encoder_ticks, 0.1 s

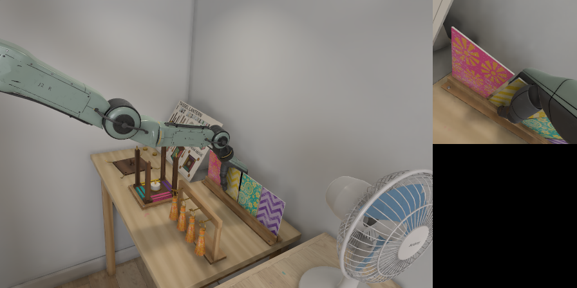R joints -2 52 30 3 -51 -6, 849 53 59, -11 -1 -99, 99 11 -11, 7, tips 20 42 148, 27 68 150, 5 68 150, -16 68 146. Torso joints 695. Base. Camera 299 -779 660, 45 80 -39, 89 -45 10
2026,2637,2385,2084,1472,1980,7,20,42,148,27,68,150,5,68,150,-16,68,146,695,0,0,2048

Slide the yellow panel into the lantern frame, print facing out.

2026,2637,2384,2084,1473,1980,0,20,45,148,27,63,150,5,63,150,-16,63,146,695,0,0,2048
